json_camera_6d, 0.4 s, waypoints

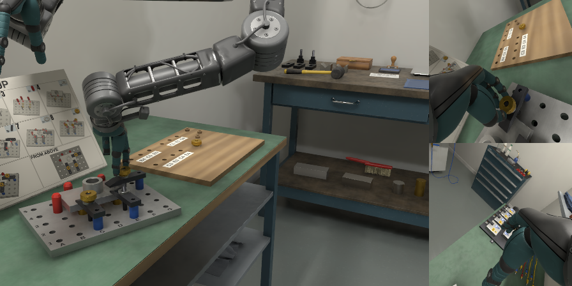R -298 -123 665, -1 95 32, -22 31 -92, 96, tips 15 -12 123, 21 106 124, 4 106 125, -13 107 122. L -224 58 1030, -2 95 32, 12 32 -94, 13, tips 10 -31 123, 29 -65 126, 6 -54 122, -10 -43 55. Base. Camera 471, 1 -95 -32
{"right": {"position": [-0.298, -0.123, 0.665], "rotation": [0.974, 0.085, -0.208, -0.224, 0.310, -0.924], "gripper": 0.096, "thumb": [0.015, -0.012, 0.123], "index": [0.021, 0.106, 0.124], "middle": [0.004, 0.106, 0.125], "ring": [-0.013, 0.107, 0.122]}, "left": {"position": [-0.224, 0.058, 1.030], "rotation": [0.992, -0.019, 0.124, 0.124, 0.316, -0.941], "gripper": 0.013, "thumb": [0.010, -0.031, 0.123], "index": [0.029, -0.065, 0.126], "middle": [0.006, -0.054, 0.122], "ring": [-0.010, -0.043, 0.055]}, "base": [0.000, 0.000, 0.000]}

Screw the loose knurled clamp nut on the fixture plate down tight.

{"right": {"position": [-0.297, -0.123, 0.666], "rotation": [0.974, 0.084, -0.208, -0.224, 0.310, -0.924], "gripper": 0.096, "thumb": [0.015, -0.012, 0.123], "index": [0.021, 0.106, 0.124], "middle": [0.004, 0.106, 0.125], "ring": [-0.013, 0.107, 0.122]}, "left": {"position": [-0.214, 0.059, 1.030], "rotation": [0.980, -0.060, 0.190, 0.199, 0.308, -0.930], "gripper": 0.038, "thumb": [0.014, -0.016, 0.124], "index": [0.028, -0.078, 0.125], "middle": [0.007, -0.075, 0.125], "ring": [-0.010, -0.041, 0.060]}, "base": [0.000, 0.000, 0.000]}
